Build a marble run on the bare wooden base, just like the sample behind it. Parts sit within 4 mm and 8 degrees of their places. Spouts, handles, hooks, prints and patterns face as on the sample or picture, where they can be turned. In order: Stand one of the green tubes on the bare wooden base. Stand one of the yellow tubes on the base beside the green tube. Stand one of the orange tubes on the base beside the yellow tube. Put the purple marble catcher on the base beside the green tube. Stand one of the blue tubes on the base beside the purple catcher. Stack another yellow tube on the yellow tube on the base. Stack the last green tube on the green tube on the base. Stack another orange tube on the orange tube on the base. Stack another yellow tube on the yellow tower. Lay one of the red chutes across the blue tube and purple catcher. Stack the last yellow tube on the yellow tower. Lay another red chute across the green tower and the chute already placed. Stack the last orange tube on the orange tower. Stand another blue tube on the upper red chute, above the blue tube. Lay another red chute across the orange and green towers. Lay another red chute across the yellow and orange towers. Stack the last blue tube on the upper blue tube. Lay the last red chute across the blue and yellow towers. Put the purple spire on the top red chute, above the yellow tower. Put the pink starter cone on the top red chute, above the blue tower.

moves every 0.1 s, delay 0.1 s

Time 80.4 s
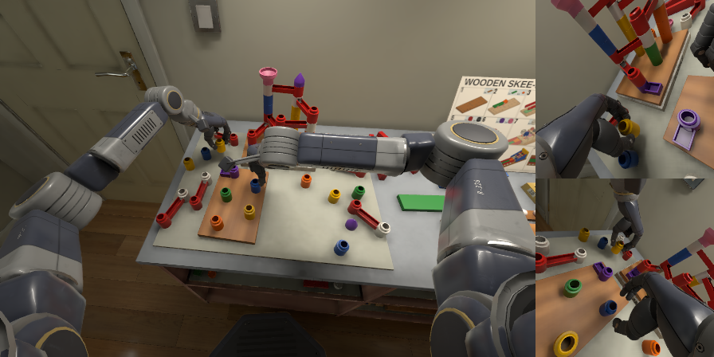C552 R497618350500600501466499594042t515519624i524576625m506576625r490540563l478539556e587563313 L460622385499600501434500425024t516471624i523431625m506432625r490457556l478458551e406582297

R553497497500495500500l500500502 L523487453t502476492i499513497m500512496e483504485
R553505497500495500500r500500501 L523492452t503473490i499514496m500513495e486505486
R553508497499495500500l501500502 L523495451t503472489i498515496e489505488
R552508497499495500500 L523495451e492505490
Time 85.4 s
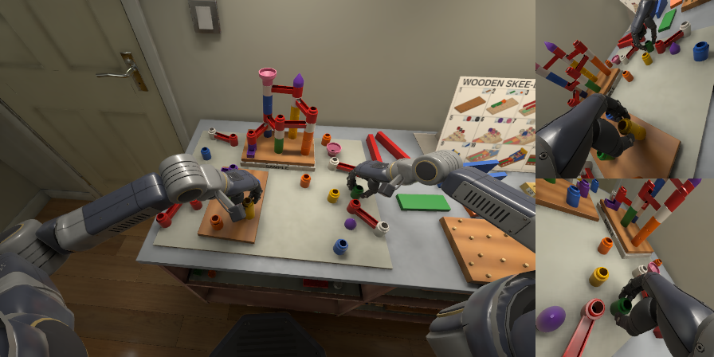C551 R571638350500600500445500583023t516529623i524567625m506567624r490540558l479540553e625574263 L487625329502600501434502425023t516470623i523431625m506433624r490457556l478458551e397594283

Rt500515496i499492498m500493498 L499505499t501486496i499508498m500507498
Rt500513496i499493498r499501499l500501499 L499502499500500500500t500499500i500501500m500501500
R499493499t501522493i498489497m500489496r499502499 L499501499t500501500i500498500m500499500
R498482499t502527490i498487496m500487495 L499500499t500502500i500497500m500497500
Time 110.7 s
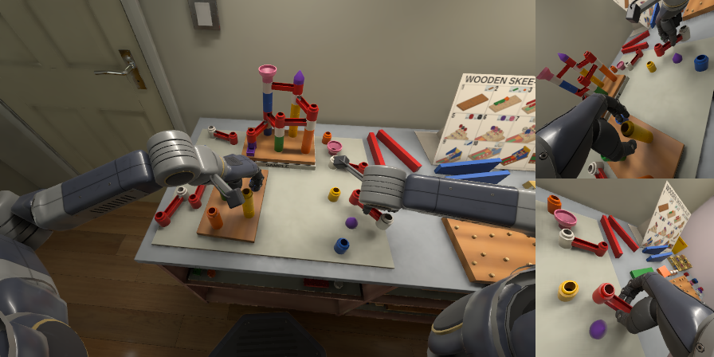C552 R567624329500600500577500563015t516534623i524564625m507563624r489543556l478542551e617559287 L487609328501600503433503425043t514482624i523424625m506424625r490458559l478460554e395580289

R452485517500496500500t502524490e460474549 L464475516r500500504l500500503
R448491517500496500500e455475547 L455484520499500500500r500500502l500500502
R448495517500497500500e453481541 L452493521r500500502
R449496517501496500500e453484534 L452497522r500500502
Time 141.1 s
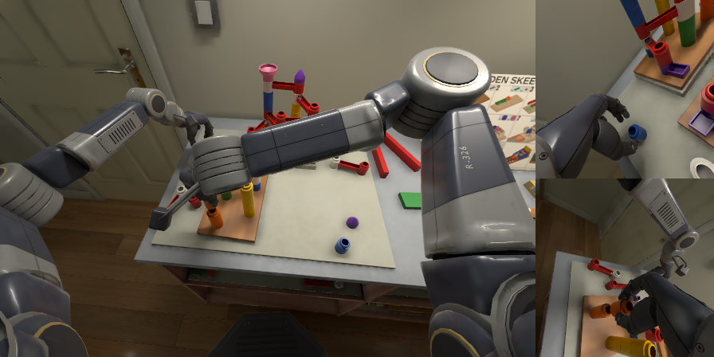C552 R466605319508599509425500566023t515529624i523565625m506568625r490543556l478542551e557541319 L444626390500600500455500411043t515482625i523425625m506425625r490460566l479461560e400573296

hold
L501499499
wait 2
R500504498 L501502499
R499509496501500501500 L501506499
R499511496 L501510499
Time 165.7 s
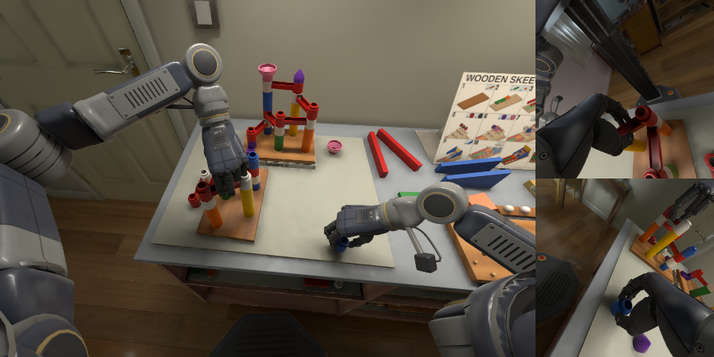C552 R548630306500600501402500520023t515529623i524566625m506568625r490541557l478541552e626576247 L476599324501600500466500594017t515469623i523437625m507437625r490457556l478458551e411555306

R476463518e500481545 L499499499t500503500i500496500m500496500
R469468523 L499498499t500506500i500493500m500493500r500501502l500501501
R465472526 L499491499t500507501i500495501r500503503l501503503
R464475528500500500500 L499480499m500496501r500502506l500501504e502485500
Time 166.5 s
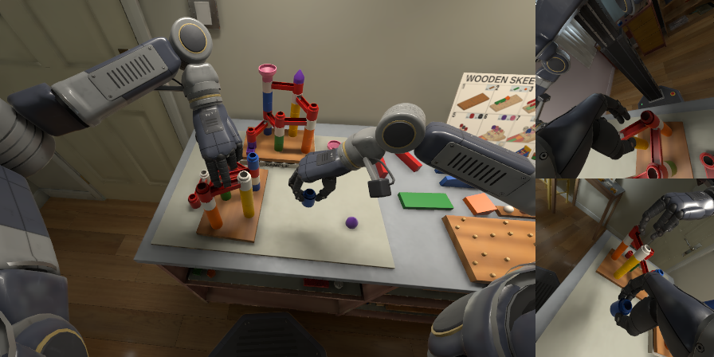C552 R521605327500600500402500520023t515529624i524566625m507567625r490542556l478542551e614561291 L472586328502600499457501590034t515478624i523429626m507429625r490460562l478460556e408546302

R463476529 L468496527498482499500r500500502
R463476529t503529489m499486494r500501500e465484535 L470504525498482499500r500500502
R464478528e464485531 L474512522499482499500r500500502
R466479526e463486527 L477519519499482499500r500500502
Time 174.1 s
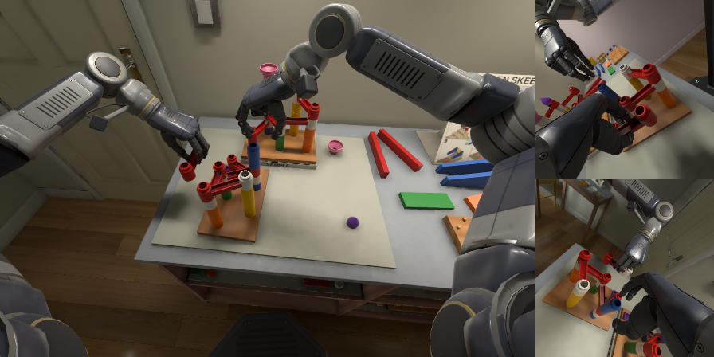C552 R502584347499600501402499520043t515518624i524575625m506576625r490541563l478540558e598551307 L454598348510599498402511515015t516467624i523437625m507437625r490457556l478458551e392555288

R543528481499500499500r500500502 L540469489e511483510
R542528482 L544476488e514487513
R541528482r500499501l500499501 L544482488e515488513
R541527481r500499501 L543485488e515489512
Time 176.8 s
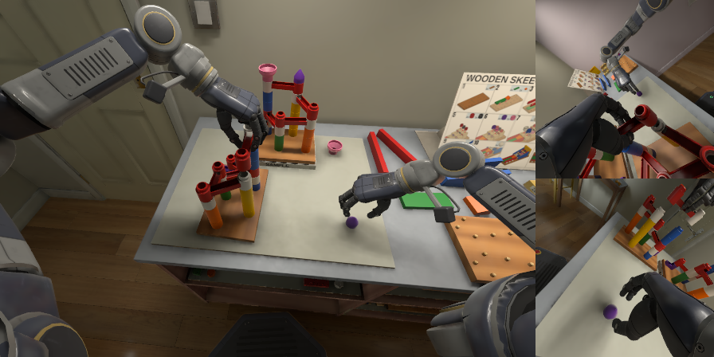C552 R560626323500600500402500520043t515518624i524575625m506576625r490540566l478539560e625579255 L489582340510599498402511515015t516467624i523437625m507437625r490457556l478458551e402546298

hold
hold
L499500499
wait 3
R500503499 L499504498501500500500
R500507499 L499508498501501500500
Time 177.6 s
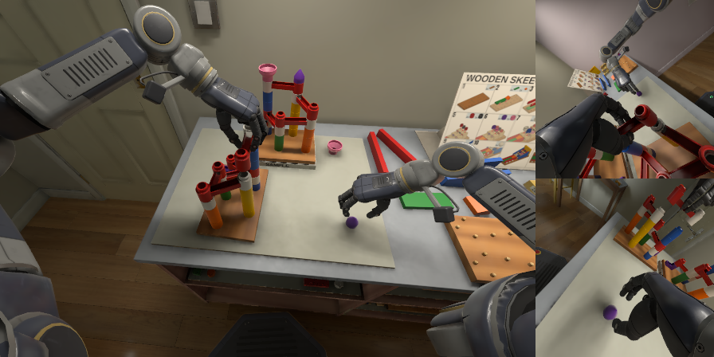C552 R560626323500600500402500520043t515518624i524575625m506576625r490540566l478539560e625579255 L488582340510599498402510515015t516467624i523437625m507437625r490457556l478458551e401546297

R499513499501500500500 L499510498
R499519499 L499511498501501500500
R500521499e497508500 L499510499
R499519499t500503500i500498500m500497500 L499508499
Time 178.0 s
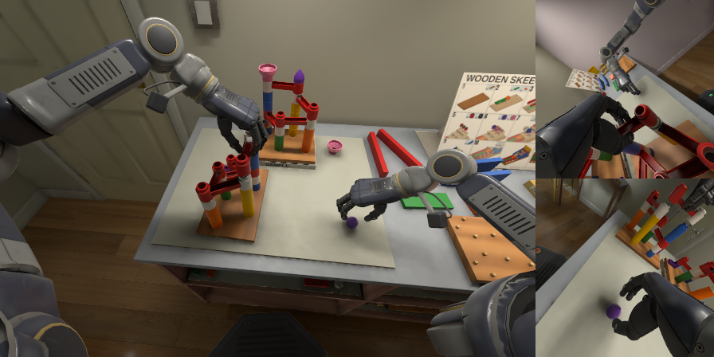C552 R560632323500600500402500520043t515518624i524575625m506576625r490540566l478539560e624583254 L488587340510599499402510516015t516467624i523437625m507437625r490457556l478458551e401549298

R500514499t500506500i499497500m500498500l500500499 L499506499
R500508499t500502500i500497500 L499507499500500501500e501500501
Rt500503500i500498500m500499500 L498508499e501500501
Rt500513498i499493499m500493499r500500498l501501498 L498508499e501502501
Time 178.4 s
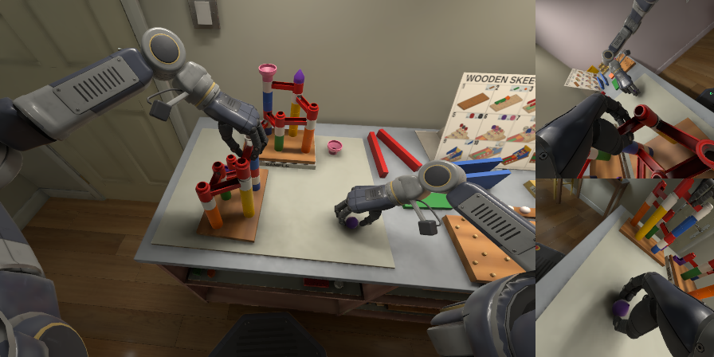C552 R560638323500600500402500520037t516521624i524572625m506574625r490540566l478539559e623585254 L488590340509600499402509516015t515467624i523437625m507437625r490457556l478458551e401550298

Rt500501500i500499500m500499500r500501500l501500500 L498505499
Rt500511498i499494499m500495499r500500499l501500499
Rt500503500i500497500m500499500r500500497l500500497 Lt501479492m499511495
Rt501510498i500494499m500495499r500500497l501500497 Li499511496
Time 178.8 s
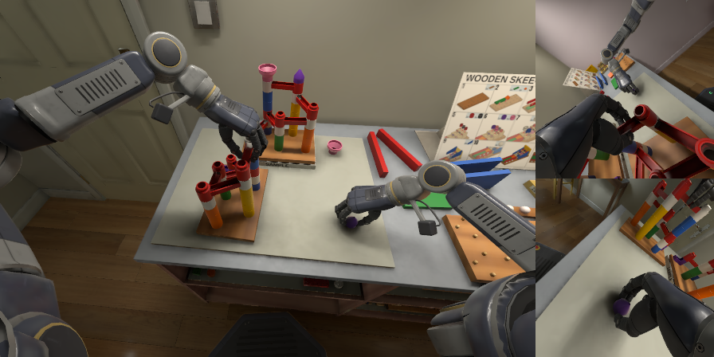C552 R560638323500600501402500520027t515528623i523569625m506570624r490540565l479539558e623585254 L488590340510600500402510516015t515467623i523437625m507437625r490457556l478458551e400550298

Rt502516496i499491498m500492498r500500497
Rt502524491i499487496m500488496r500500497l501501498 Lt502478492m499512495
Rl500500498 Lt502477491i498512496
Rt502524491i498485496m500487496r500500497l500500498 Lt502476490m500513494
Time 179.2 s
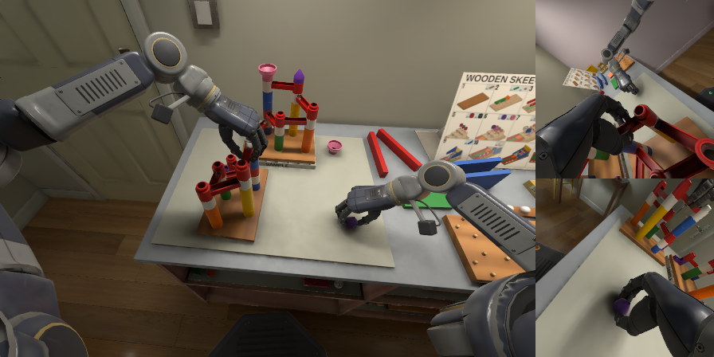C552 R560638323500600500402500520024t515529623i524568625m506569624r490540561l479540555e623585254 L488590340510600499402510516015t515467623i524437625m506437624r490457556l478458551e400550298

Rt502523492i498486496r500501497l500500498 Li498513496
Rt502522493i498487497m500488497l500501498 Lt503476490
Rt502520493i498488497m500490496r500501498
R499500499t502518495i498490498m499491497r500501498l500501499
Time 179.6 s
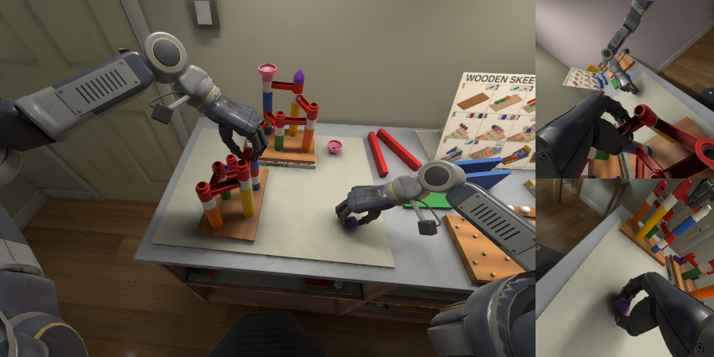C552 R560638323500600500402500520024t515529623i524567625m506568625r490541558l479540552e623585254 L488590340510600500402510516015t515466623i523437625m507437624r490457556l478458551e400550298

Rt502514496i498491498m499493497l500501499
Rt502512497i499492498m500494498r499501499
R499500500t501511497i499494498m500495498r499502499l500501500
Rm500496499l500501500
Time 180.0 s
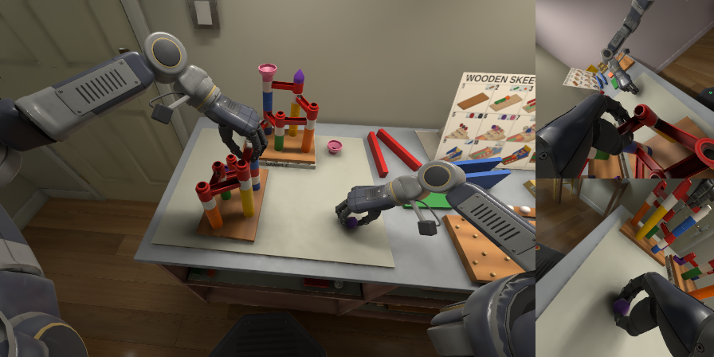C552 R560638323500600501402500520025t516528624i524567625m506568624r490542556l478541551e623585254 L488590340510600500402510516015t515466623i523436625m507437624r490457556l478458551e400550298

Rt501513497m500495499
R499500499t501515496i499492498m500494498
Rt501517495i499491498m500493498
R499498499t502520494i499489498m500491497 Lt502482494i499510497m499510496
R499488499t503527490i498486496m500488495 L499502499t501494498i500503499m500504499
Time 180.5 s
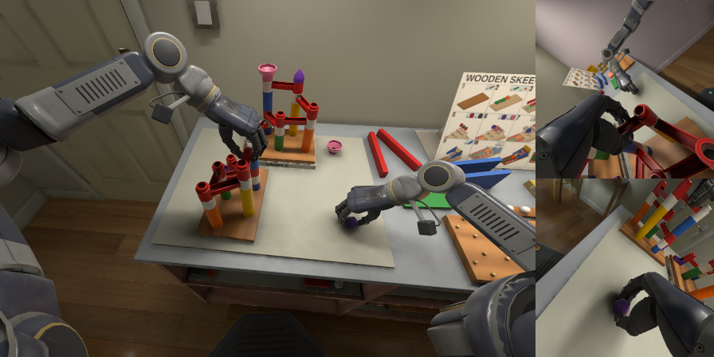C552 R560638323500600500402500520025t516528624i524567625m506568625r490543556l478542551e623585254 L488590340510600500402510516015t515466623i523436625m507437624r490457556l478458551e400550298

R496476500t503528489i498485495m500487495 L499501499500500500500t500501500i500499500m500499500
R486464501t503529489i498483495m500486495e504482514 L499500499t500502500i500498500m500498500
R475457501e504477521 L499499499t500503500i500497500m500497500
R466458502e501477529 L499498499t500504500i500496500m500496500
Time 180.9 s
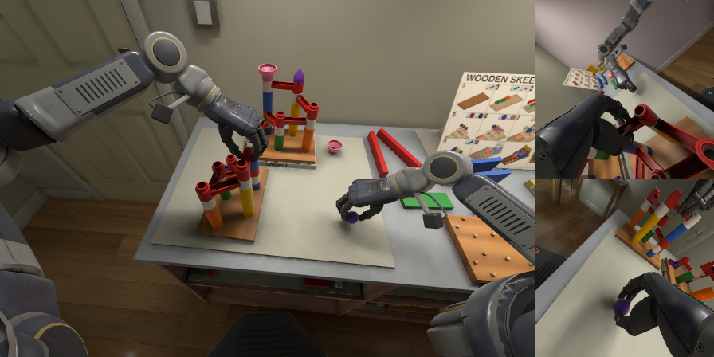C552 R556626324500600501402500520024t516529624i524567625m506568625r490543556l478542551e625578259 L488590340510600499402510516019t515469623i523434625m507435624r490457556l478458551e400549298

R460462502i497484495e497480535 L499495498t500506500i500495500m500495500r500501502l500501502
R456465502e493480540 L497486498501499500500t500511501i500491501m500492501r500501503l500501503
R455466503e489477543 L493477499501498500500i500494501m500493501r500502507l501502506
R454467503e484475545 L477476499500494501500i500496500r500500505l500501504
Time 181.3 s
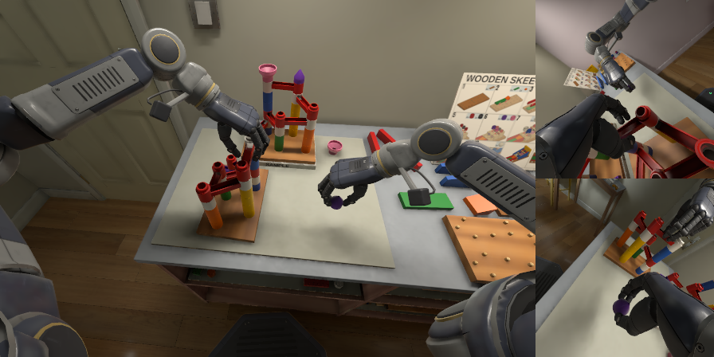C552 R539610325500600500402500520024t516528624i524567625m506567625r490543556l478542551e622568275 L487586340510600500402509515036t515478624i524427625m507427625r490458558l478459553e400547296

R454467502e480474544 L459480499500488501500t500503500m499498500r500500503l500500503
R454467502e477474542 L448487498500484501500r500500502l500500502e470500468
R454466503e473474540 L445494498499483502500r500500502e471508467
R455467504e469473538 L446498498499482503500r500500502e475515469
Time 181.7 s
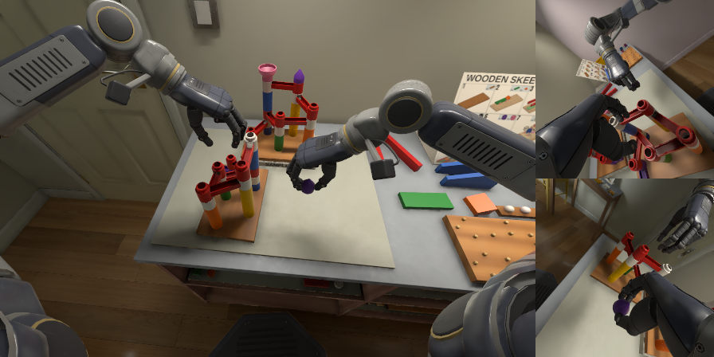C552 R519595326500600500402500520024t516528624i524567625m506567625r490543556l478542551e612556293 L470579340508600502400508496042t515482624i524425625m506424625r490459563l478460558e388546283

R456468503e466473534 L448499499499481503500r500500502l501500501
R457469503e464474530 L448499499499481503500
R459470503e463477526 L448498499499482503500r500501501
R464475502e467481520 L449499498499483502500r500501501l500501501
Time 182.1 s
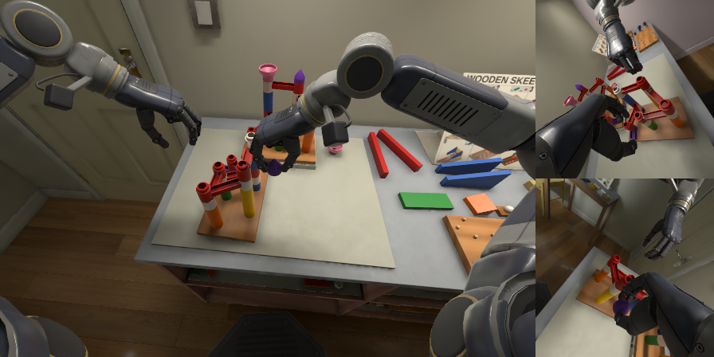C552 R500582328500600500402500520024t516528624i524567625m506567625r490543556l478542551e597545306 L446579339503600502405504468043t515482624i524425625m506424625r490459565l479460559e380547268

R471481501e474486514 L451500499499484502500
R480490501e482492509 L458502499499487502500
R489498500 L467503500500491502500
R496500500 L479504500500494501500
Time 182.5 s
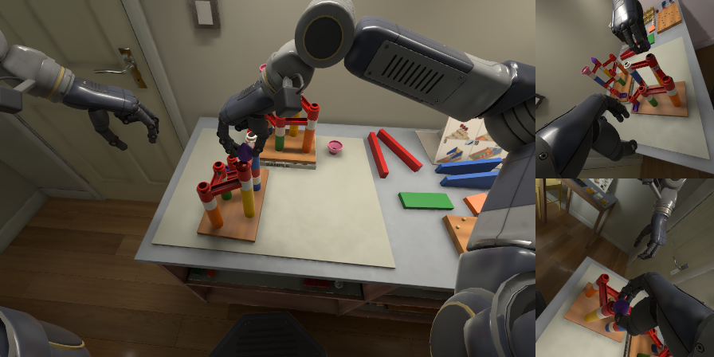C552 R488575328500600500402500520024t516528624i524567625m506567625r490543556l478542551e589540311 L426579339501600501414501449043t515482624i524425625m506424625r490460566l478461560e377547257

R500500500 L489505499500496501500
R501500499 L496504499
L499501499
hold
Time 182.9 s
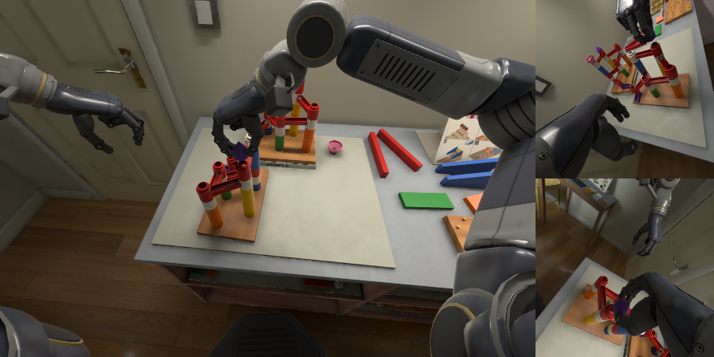C552 R487575329500600500402500520024t516528624i524567625m506567625r490543556l478542551e588540311 L421581339500600501417500444043t515482624i524425625m506424625r490460566l478461560e376548255

hold
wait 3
R503499499 L503499499
hold
hold
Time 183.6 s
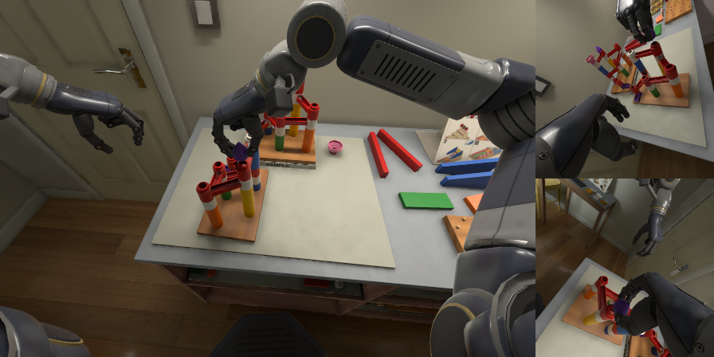C552 R488575329500600500402500520024t516528624i524567625m506567625r490543556l478542551e588540311 L421581339500600501417500445043t515482624i524425625m506424625r490460566l478461560e376548256

hold
hold
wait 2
R502504498501500501500
R502508498
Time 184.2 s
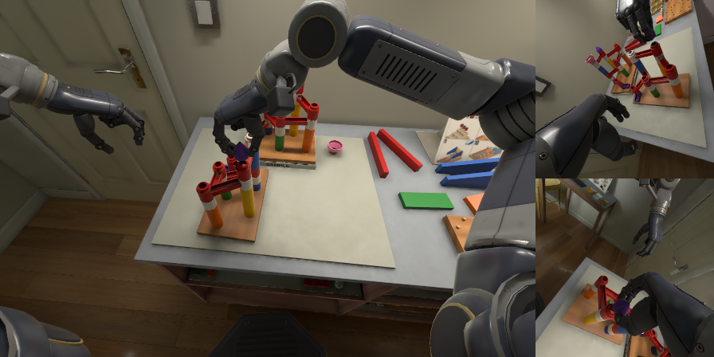C552 R488576328500600501402499520024t516528624i524567625m506567625r490543556l478542551e589541311 L421581339500600501417500445043t515482624i524425625m506424625r490460566l478461560e376548256

R502510498501500501500 L502499498
R501511498
R501510499500500501500
R501508499
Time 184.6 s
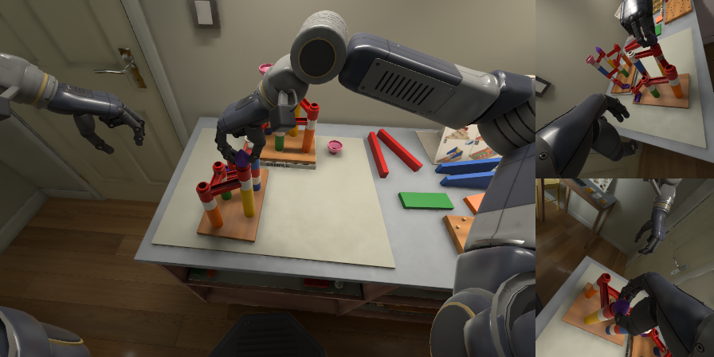C552 R488580328498600501402498520024t516528624i524567625m506567625r490543556l478542551e590544311 L421581339500600501417500445043t515482624i524425625m506424625r490460566l478461560e376548255

R502508499
R502508499
R502507499t504529489i497483495
hold
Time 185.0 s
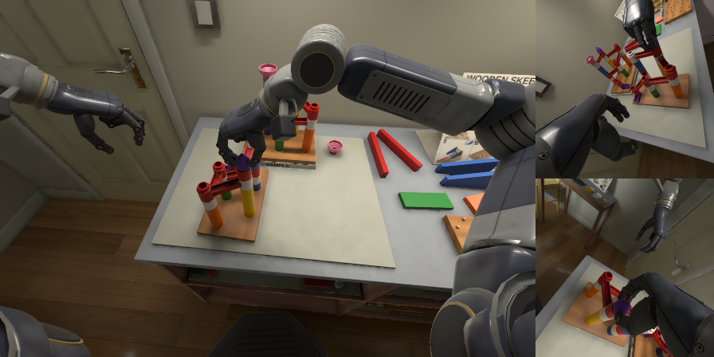C552 R488583328498600501402498520024t516529624i524567625m506567625r490543556l478542551e591545311 L421581339500600501417500445043t515482624i524425625m506424625r490460566l478461560e376548256

hold
hold
R502504500e499499500
R502506500500499499500
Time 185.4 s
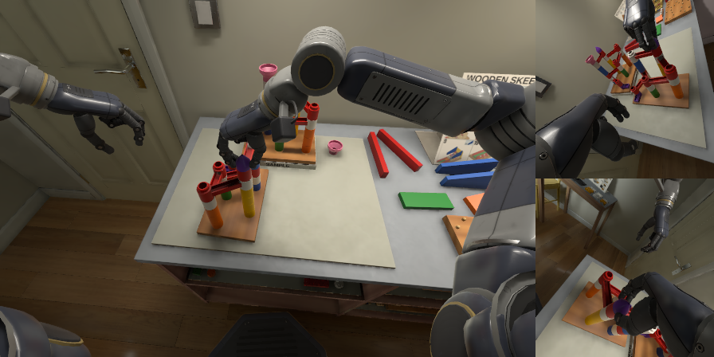C552 R488583328498600501402497520024t516528624i524567626m506567625r490543556l478542551e591545311 L421581339500600501417500445043t515482624i524425625m506424625r490460566l478461560e376548256

R503506499
hold
R502506500
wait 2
R502503499t502522493i498487496m500490497
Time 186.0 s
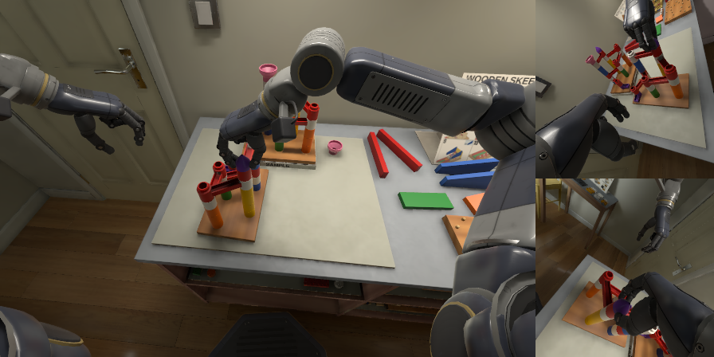C552 R488584329498600501402498519023t516529624i524567626m506567625r490543556l478542551e590545311 L421581339500600501417500445043t515482624i524425625m506424625r490460566l478461560e376548256

R501500499500500500500t501508498i499496499m500496499
R501500499t500499500i500501500m500501500
R501499499t500498500i500502500m500502500
R502498499t500497500i500503500m500503500 L501499499
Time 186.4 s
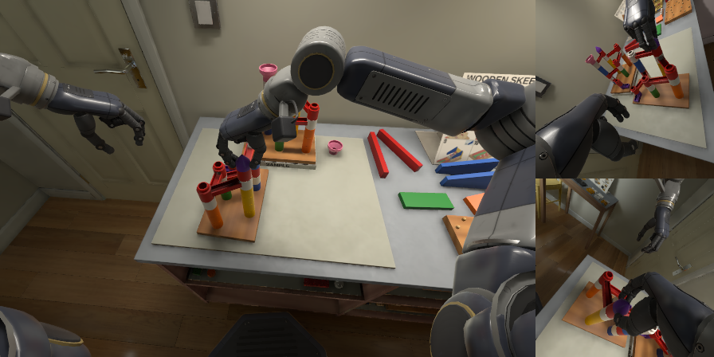C552 R488583328498600501402498519028t516526624i524569626m506569625r490543556l478542551e591545311 L421581339500600501417500445043t515482624i524425625m506424625r490460566l478461560e376548256

R501495499t500499500i500501500m500501500
R501487499t500494500i500505500m500505500r500499501l500499501
R503478499t499486500i500512500m500513500r500499502l500500503
R514473500500501500500t499483500i500515499m500515500r500498506l500499504e506488493
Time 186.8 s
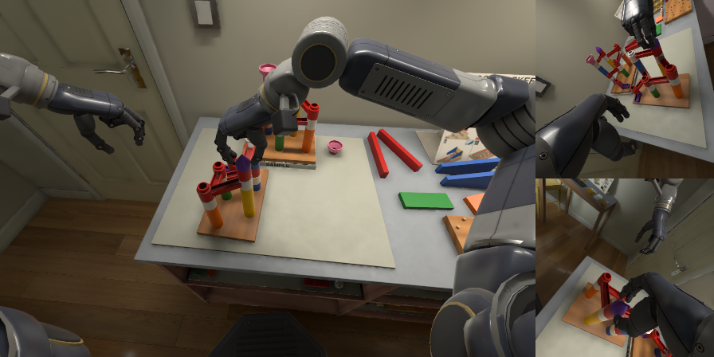C552 R488578328498600501402498519041t516520624i524575626m506576625r490542557l478542552e590543311 L421581339500600501417500445043t515482624i524425625m506424625r490460566l478461560e376548256

R527474502500503500500r500499504l501498506e518490486
R540489504500504500500i500505500r500499507e528502481
R548507504500505500500r500499505l501500502e534514477
R550517504500505500500l500500502e535521474
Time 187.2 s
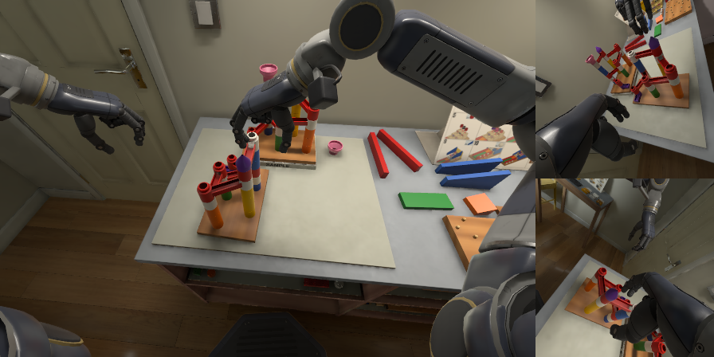C552 R504573330498600502403498525064t515507624i524586625m506586625r490540564l478540558e602544303 L421581339500600501417500445043t515482624i524425625m506424625r490460566l478461560e376548256

R548521505500505499500e533521472
R547522505499506499500r500500501e529521471
R546522506499507499500l501499501e526521470
R545523509500507500500e521521471
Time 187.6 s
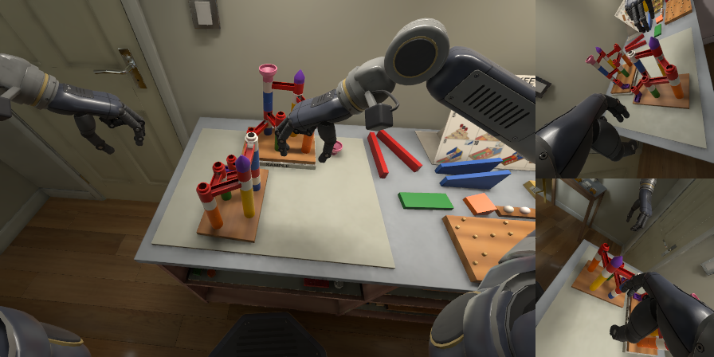C552 R524583333499600501406498534064t515507624i524586626m506586625r490540566l478539559e615553290 L421581339500600501417500445043t515482624i524425625m506424625r490460566l478461560e376548256

R543524513500507500500e517520474
R541524519500507499500e512516480
R538525524500507499500e506516487 Le501502503
R533525529500507499500e502515495
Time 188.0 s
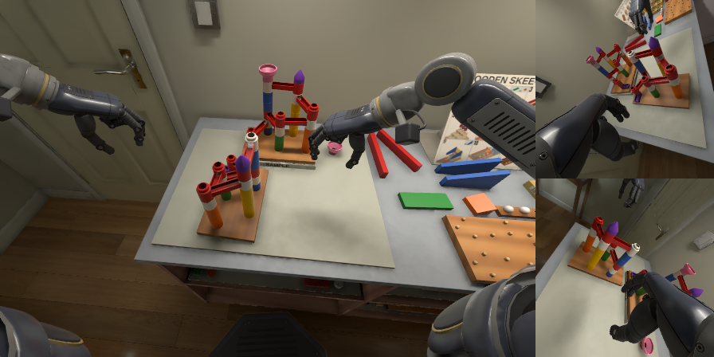C552 R542593342499600501410498543064t515507624i524586626m506586625r490540566l479539560e621561280 L421581339500600501417500445043t515482624i524425625m506424625r490460566l478461560e376548256

R528524534500507499500e498512503
R523524538500507499500e493511512
R518524541500507500500e490511517
R514523543500507500500e487509521
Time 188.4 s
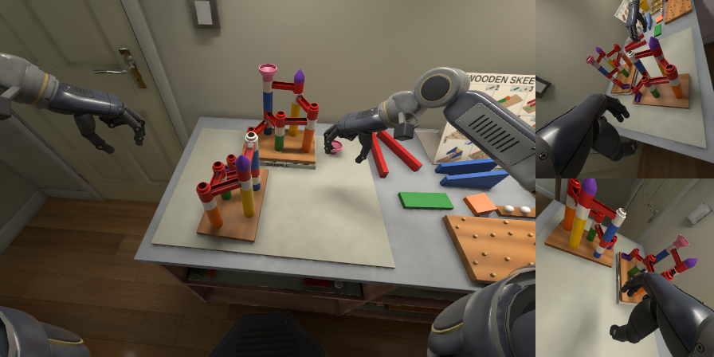C552 R552605359499600500415499553064t515507624i524586626m506586625r490540566l479539560e619567284 L421581339500600501417500445043t515482624i524425625m506424625r490460566l478461560e376548256

R512522544500507499500e484508524
R510520545501506499500e481508526
R509520544501506500500e479506527
R509520542501506500500e477506527
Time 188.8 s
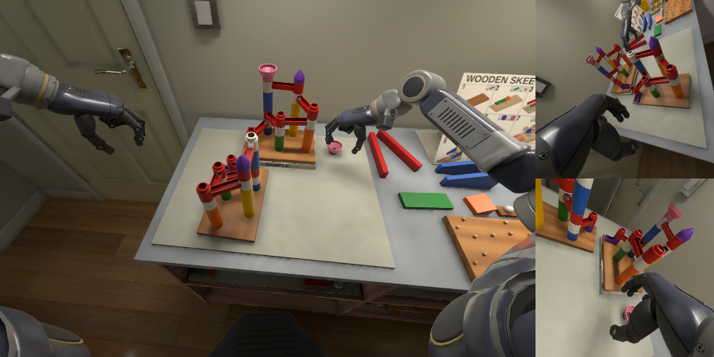C552 R557615378500600500420500561064t515507624i524586626m506586625r490540566l479539560e611570294 L421581339500600501417500445043t515482624i524425625m506424625r490460566l478461560e376549256

R508520540501505500500e475506526
R507518533501504500500
R505515525501503500500
R503511515
